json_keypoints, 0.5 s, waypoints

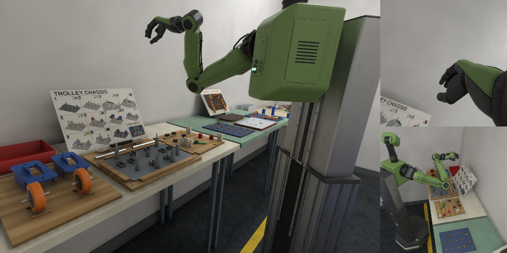R 482 -398 515, 60 -41 -69, 45 -54 71, 22, tips 15 28 125, 24 65 126, 6 65 125, -10 40 66. Base. Camera 385 618 383, -10 -96 -26, -99 9 6
{"arm": {"points": [410.0, -348.8, 597.7, 472.4, -386.6, 500.1, 491.5, -409.2, 530.1], "thumb": [14.8, 28.2, 124.6], "index": [23.5, 65.4, 125.7], "middle": [6.0, 65.3, 125.4], "ring": [-9.9, 40.4, 66.0]}, "base": [0.0, 0.0, 0.000]}

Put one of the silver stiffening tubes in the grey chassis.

{"arm": {"points": [409.1, -349.8, 597.5, 471.5, -387.3, 499.8, 490.7, -409.9, 530.0], "thumb": [15.1, 28.3, 124.5], "index": [23.6, 65.5, 125.8], "middle": [6.0, 65.5, 125.5], "ring": [-9.7, 40.4, 66.2]}, "base": [0.0, 0.0, 0.017]}
